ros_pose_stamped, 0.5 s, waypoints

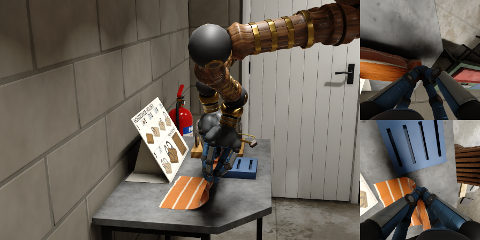R 545 -136 122, -17 -7 -98, -51 86 3, 2, tips 0 -6 182, 8 5 183, 0 16 179, -12 1 181. L 544 91 121, 25 26 -93, -90 43 -12, 8, tips 0 11 182, 9 0 183, 0 -16 183, -13 -1 182. Base. Camera 364 1432 682, 20 -94 -26, -98 -20 -3
right_pose: {position: {x: 0.5451, y: -0.1365, z: 0.1216}, orientation: {x: 0.263, y: -0.961, z: 0.011, w: 0.091}}
right_gripper: {position: 0.0023}
right_thumb: {thumb_x: 0.0000, thumb_y: -0.0061, thumb_z: 0.1820}
right_index: {index_x: 0.0079, index_y: 0.0048, index_z: 0.1828}
right_middle: {middle_x: 0.0003, middle_y: 0.0158, middle_z: 0.1790}
right_ring: {ring_x: -0.0120, ring_y: 0.0006, ring_z: 0.1811}
left_pose: {position: {x: 0.5444, y: 0.0910, z: 0.1210}, orientation: {x: -0.533, y: 0.827, z: 0.043, w: 0.177}}
left_gripper: {position: 0.0079}
left_thumb: {thumb_x: 0.0000, thumb_y: 0.0113, thumb_z: 0.1818}
left_index: {index_x: 0.0089, index_y: -0.0002, index_z: 0.1833}
left_middle: {middle_x: -0.0005, middle_y: -0.0162, middle_z: 0.1831}
left_ring: {ring_x: -0.0129, ring_y: -0.0005, ring_z: 0.1819}
base: {forward: 0.0000, left: 0.0000, turn_left: 0.000}

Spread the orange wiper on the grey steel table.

right_pose: {position: {x: 0.4843, y: -0.1390, z: 0.0616}, orientation: {x: 0.327, y: -0.933, z: 0.049, w: 0.143}}
right_gripper: {position: 0.0000}
right_thumb: {thumb_x: 0.0000, thumb_y: 0.0123, thumb_z: 0.1721}
right_index: {index_x: -0.0179, index_y: -0.0003, index_z: 0.1686}
right_middle: {middle_x: 0.0004, middle_y: -0.0025, middle_z: 0.1682}
right_ring: {ring_x: 0.0116, ring_y: -0.0004, ring_z: 0.1667}
left_pose: {position: {x: 0.4836, y: 0.0885, z: 0.0610}, orientation: {x: -0.478, y: 0.853, z: -0.033, w: 0.205}}
left_gripper: {position: 0.0000}
left_thumb: {thumb_x: 0.0000, thumb_y: -0.0010, thumb_z: 0.1751}
left_index: {index_x: -0.0061, index_y: -0.0002, index_z: 0.1763}
left_middle: {middle_x: 0.0004, middle_y: 0.0015, middle_z: 0.1740}
left_ring: {ring_x: 0.0011, ring_y: 0.0004, ring_z: 0.1742}
base: {forward: 0.0003, left: 0.0002, turn_left: 0.000}
